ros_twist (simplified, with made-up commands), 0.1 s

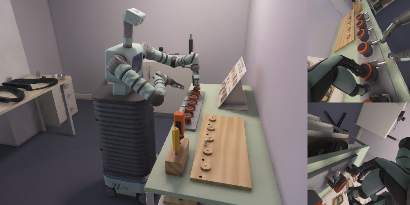R 401 103 104, 91 6 -40, -15 97 -20, 30, tips 13 18 105, 20 61 106, 5 61 105. L 484 158 104, -8 13 -99, -49 86 15, 31, tips 13 -17 104, 20 -61 105, 5 -62 106. Base. Camera 676 -1412 661, -29 87 -40, 96 29 -5

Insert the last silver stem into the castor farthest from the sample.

right_twist: {linear: {x: 0.046, y: -0.125, z: 0.044}, angular: {x: 0.82, y: 0.61, z: -0.47}}
right_gripper: {position: 0.030}
right_thumb: {thumb_x: 0.000, thumb_y: 0.000, thumb_z: 0.000}
right_index: {index_x: 0.000, index_y: 0.000, index_z: 0.000}
right_middle: {middle_x: 0.000, middle_y: 0.000, middle_z: 0.000}
left_twist: {linear: {x: 0.001, y: 0.039, z: 0.002}, angular: {x: 0.00, y: 0.00, z: 0.00}}
left_gripper: {position: 0.031}
left_thumb: {thumb_x: 0.000, thumb_y: 0.000, thumb_z: 0.000}
left_index: {index_x: 0.000, index_y: 0.000, index_z: 0.000}
left_middle: {middle_x: 0.000, middle_y: 0.000, middle_z: 0.000}
cmd_vel: {linear: {x: 0.000, y: 0.000}, angular: {z: 0.00}}
